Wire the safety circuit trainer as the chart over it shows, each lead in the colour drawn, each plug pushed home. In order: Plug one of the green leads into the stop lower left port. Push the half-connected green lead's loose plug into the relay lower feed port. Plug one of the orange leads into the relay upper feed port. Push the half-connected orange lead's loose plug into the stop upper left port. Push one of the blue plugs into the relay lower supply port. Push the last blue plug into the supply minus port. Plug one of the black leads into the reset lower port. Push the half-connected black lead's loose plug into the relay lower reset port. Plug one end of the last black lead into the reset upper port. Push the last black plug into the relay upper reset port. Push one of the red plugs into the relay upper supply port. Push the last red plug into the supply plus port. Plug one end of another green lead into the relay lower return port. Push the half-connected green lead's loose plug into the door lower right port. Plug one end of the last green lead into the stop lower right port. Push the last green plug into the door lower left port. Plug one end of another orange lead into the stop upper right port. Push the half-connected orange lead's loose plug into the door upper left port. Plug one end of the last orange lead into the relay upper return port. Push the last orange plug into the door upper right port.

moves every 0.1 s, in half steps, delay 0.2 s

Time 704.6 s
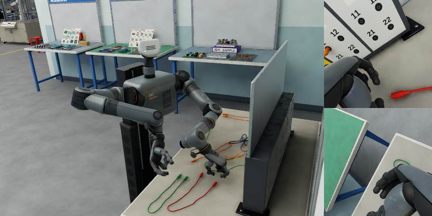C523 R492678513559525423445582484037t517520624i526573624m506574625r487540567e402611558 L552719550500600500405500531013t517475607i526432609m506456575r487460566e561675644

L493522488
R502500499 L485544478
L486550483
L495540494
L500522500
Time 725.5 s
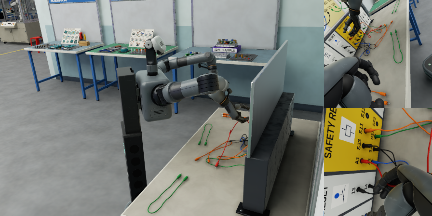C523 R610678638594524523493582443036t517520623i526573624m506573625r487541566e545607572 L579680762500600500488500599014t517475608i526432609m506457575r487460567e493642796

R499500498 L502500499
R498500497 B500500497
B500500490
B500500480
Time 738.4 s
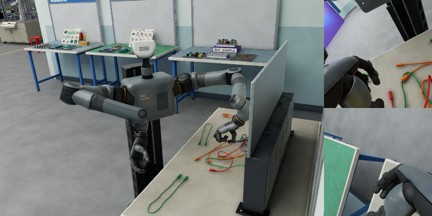C523 R466678520543524413443582495036t517520623i526573624m506573624r487541566e387608569 L564689577500600500597500474014t517475608i526432609m506457575r487460567e593627653

L459546500500572500500
L458548498502572499500e471522441
L458552498500572500500
R500500500 L459556497500572500500
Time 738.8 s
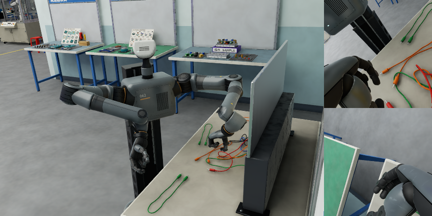C523 R466678519543525413443582495036t517520623i526573624m506573624r487541566e387608569 L556698577499600500570500429014t517475608i526432609m506457575r487460567e589633640

L459560500500570500500
L460560498499568498500e465524453
L467550501499556498500e470516462
L474536500500542500500e479516476
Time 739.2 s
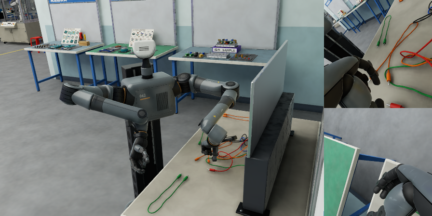C523 R466678519543525413443582495036t517520623i526573624m506573624r487541566e387608569 L547710576499600501524501403014t517475608i526432609m506457575r487460567e582640628

L487518500500522500500e488512489
hold
hold
hold
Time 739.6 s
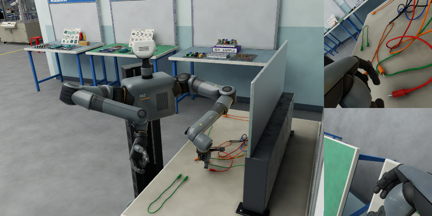C523 R466678519543524413443582495036t517520623i526573624m506573624r487541566e387608569 L541719576500600501492501400014t517475608i526432609m506457575r487460567e578643622

hold
hold
hold
hold
hold
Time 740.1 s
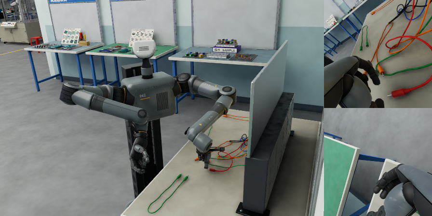C523 R466678519543524413443582495036t517520623i526573624m506573624r487541566e387608569 L542719576500600500492500400014t517475608i526432609m506457575r487460567e578643623

L516524498500502500500
L527546496
R503500500 L523552497
L510540500
R500500500 L501524502
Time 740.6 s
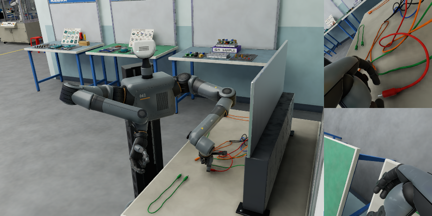C523 R466678519543524413443582495036t517520623i526573624m506573624r487541566e387608569 L545725575500600501491501400014t517475608i526432609m506457575r487460567e577645623

L500506500497500500500
hold
Li500500501
Lt500498501i500502501
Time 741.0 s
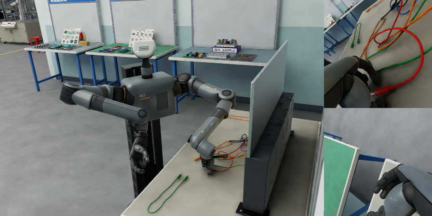C523 R466678520543524413443582495036t517520623i526573624m506573624r487541566e387608569 L546728575500600499491500400014t517475607i526432608m506457575r487460567e577648623

Lt500496501i499504501
hold
Lt500497500i499505500
Lt500498500i500505500
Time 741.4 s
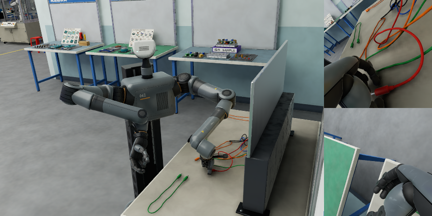C523 R466678520543524413443582495036t517520623i526573624m506573624r487541566e387608569 L546728575500600499491499400012t517474607i526434609m506457575r487460567e577648623

Lt500498500
Lt500498501i500504501
Lt500497501i500504501
Li500504501
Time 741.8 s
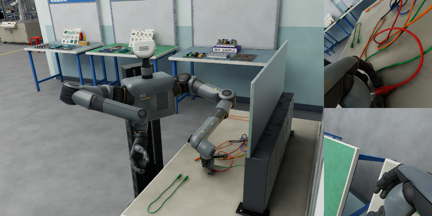C523 R466678520543524413443582495036t517520623i526573624m506573624r487541566e387608569 L546728575500600499491499400005t517470607i525440608m506457575r487460567e577648623

Lt500497500i500504500
Lt500499499i500502499m500500499
Lt501495498i500504497m500500497r500500497
R503500500 Lt501492497i499507496
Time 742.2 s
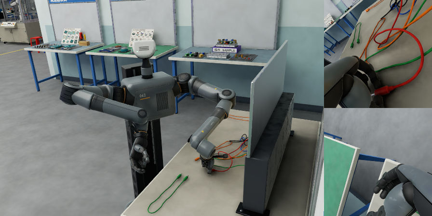C523 R466678520543524413443582495036t517520623i526573624m506573624r487541566e387608569 L546728575500600499491499400001t517468607i525444609m506457575r487460567e577648623

R511502507500498500500 L500494500m500500497r500500497
R521504517500496497500 L500482500500498500500t501492498i499508497m500500497r500500497
R532506528500494497500 L498464494500488500500t502492497m500500497r500500497
R541506536500492497500 L494454489500476500500t502491497i499508496m500500497r500500497
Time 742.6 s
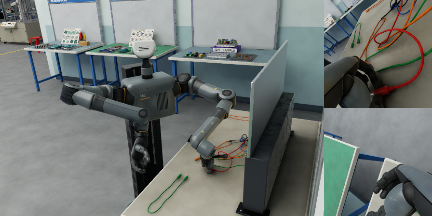C523 R467678520544524414443582494036t517520623i526573624m506573624r487541566e388608568 L546728575500600500492500400000t517467606i525444608m506457571r487460563e577648623

R545506538502490496500 L491452482503458500500e500478497
R545508538502490496500 L489454476503442500500m500500497r500499497e499480496
R545510538501492494500 L486456470503436500500e499486496
R547508539501492494500e545498482 L486460470503434500500m500500497r500499498e501490502
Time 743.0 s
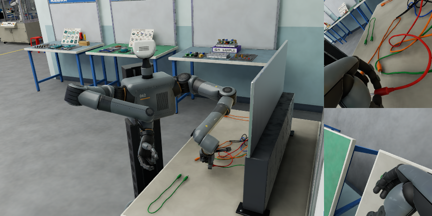C523 R475679527549524416445583492036t517520623i526573624m506573624r487541566e393608565 L545719573500600500510500400000t516467607i525445608m506456568r487460560e578644623

R547508539502490496500e543496484 L488462469504432502500e504492505
R547506539502490496500e542500485 L489462470505432503500m500499498r500499499e505490506
R545510541502490496500e542504485 L488466472505434503500e507492509
R545508538502490496500e546504487 L486466470507434505500e511492514
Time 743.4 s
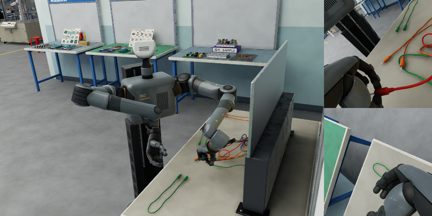C523 R486681536556523420449585489036t517520623i526573624m506573624r487541566e403608561 L541710566499600503560503420000t516467607i525445608m506456565r487458558e578641623

R545508538501490494500 L486470470508434507500e515492519
R547508539501492494500 L489472470506434508500e519490523
R547508539503492495500 L490474472505434509500
R547508539503490495500 L489476473504434512500
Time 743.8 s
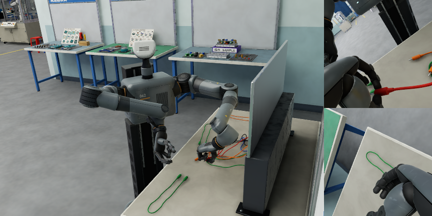C523 R496683544562521424453587486036t517520623i526573624m506573624r487541566e412609558 L538703559493599507591510459000t516467607i525445608m506455564r486458557e580639625

R544508539502490496500 L489478473504434512500
R544508539502490496500 L489482473503434513500e526490543
R545508538502490496500 L489482473501434517500e527488547
R544508536501492494500 L489484476498436517500e527488547
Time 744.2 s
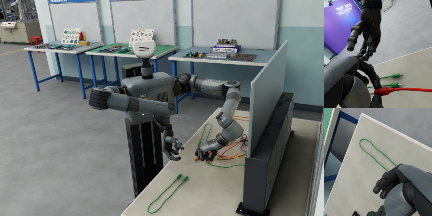C523 R507685553567520429457589485036t517520623i526573624m506573624r487541566e422611556 L536697553482598505598518507000t516467607i525445608m506455564r486458557e585638632

R542510528499492496500 L490488477497436518500e524488550
R540512514500494497500 L488490479495438517500e519482543
R535516495502496499500 L492492483496452514500e513482536
R531518481 L493496488496466511500e507484522
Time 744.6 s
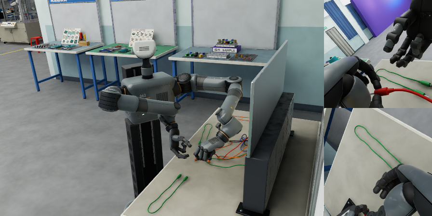C523 R515686559572518433461590482036t517520623i526573624m506573624r487541566e433614556 L533694548471595495584528546000t516467607i525445608m506455564r486458557e590635642

R524516479 L495500494497482505500
R518512483
R509506493
hold
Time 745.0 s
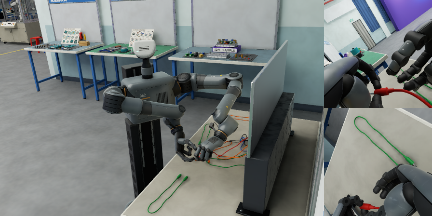C523 R522690556573518434461590482036t517520623i526573624m506573624r487541566e437617555 L532692545466593485566535566000t516467607i525445608m506455564r486458557e592632647

hold
Lt504491496i499509495
hold
hold
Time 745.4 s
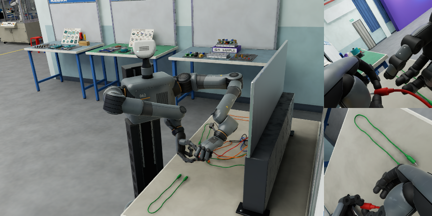C523 R524690555573518434461591482036t517520623i526573624m506573624r487541566e438618555 L532693545466593484566536566000t516467607i525445608m506455564r486458557e592632647

hold
hold
L500502500
hold
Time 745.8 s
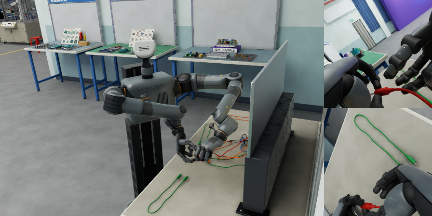C523 R524690555573518434461591482036t517520623i526573624m506573624r487541566e438618555 L532693545466593484566536566000t517467607i525445609m506455564r486458557e592632647

L500500500
hold
B500500501
B500500505
B500500512
B500500520
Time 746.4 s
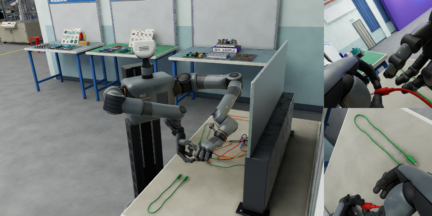C523 R524690555573518434461591482036t517520623i526573624m506573624r487541566e438618555 L532693545466593484566536566000t517467607i525445609m506455564r486458557e592632647

B500500527
L502500503 B500500533
R501500502 B500500540
R501500502 B500500546
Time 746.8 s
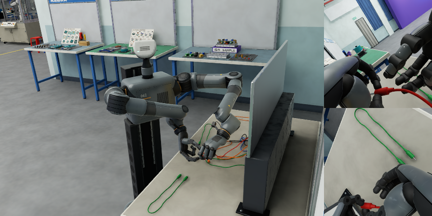C523 R528690557575518437462591481036t517520623i526573624m506573624r487541566e443618554 L536693547467593483564535568000t517467607i525445609m506455564r486458557e593632653

L501498502 B500500552
L501500502500498500500 B500500557
L501500502 B500500563
B500500568
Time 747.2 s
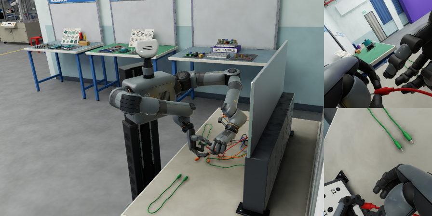C523 R543690568584518448465591476036t517520623i526573624m506573624r487541566e459618552 L553693559469593478553536577000t517467607i525445609m506455564r486458557e594632671

R501498502 B500500572
B500500575
B500500579
R498500501 B500500581
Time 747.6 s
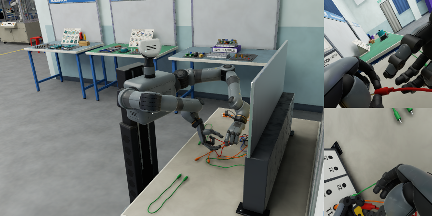C523 R561690585592518466471591469036t517520623i526573624m506573624r487541566e482618554 L573693579474593473536535586000t517467607i525445609m506455564r486458557e591632696

B500500584
L500498503 B500500586
B500500587
B500500587
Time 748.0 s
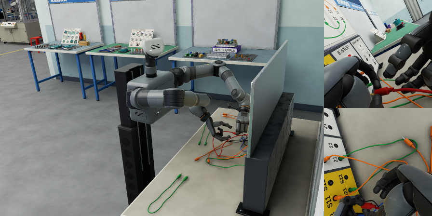C523 R576690607597518485478591464036t517520623i526573624m506573624r487541566e508618561 L589693603481593468518536592000t517467607i525445609m506455564r486458557e581632725

B500500587
B500500585
L499500498 B500500583
B500500582
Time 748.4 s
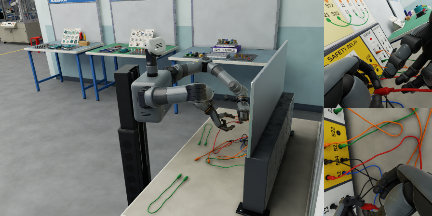C523 R589690642597518514489591459036t517520623i526573624m506573624r487541566e534618576 L603693642490593464491536593000t517467607i525445609m506455564r486458557e562632753

B500500579
B500500575
B500500570
B500500567
